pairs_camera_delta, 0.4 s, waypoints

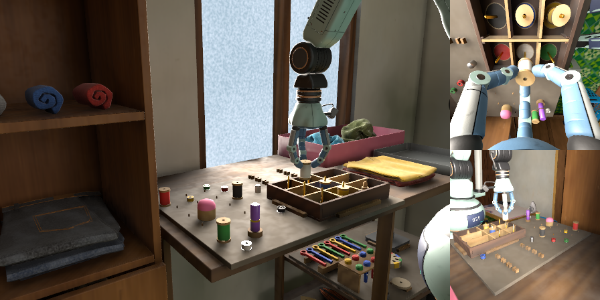R 202 29 906, 1 97 24, 5 24 -97, 24, tips 0 -19 146, 18 10 146, -17 10 146. Base. Camera 366, -2 -97 -23

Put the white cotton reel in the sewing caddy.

position x=+0 y=+6 z=+3 rotation rx=+0.1 ry=+0.2 rz=+0.1 grip=-15 thumb thumb_x=+0 thumb_y=+8 thumb_z=-3 index index_x=-7 index_y=-4 index_z=-3 middle middle_x=+9 middle_y=-6 middle_z=-4 | base forward=+0 left=+0 turn_left=+0.0
